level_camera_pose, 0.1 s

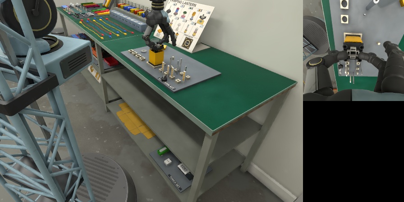R 36 361 988, 1 100 2, 82 -2 57, 28, tips 0 -28 158, 30 94 176, 0 23 160, -30 95 176. Camera 1288, 1 60 80, 100 -2 0
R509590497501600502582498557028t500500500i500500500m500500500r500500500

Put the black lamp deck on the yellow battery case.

R509592497501600502582498557013t500506497i500501500m500489495
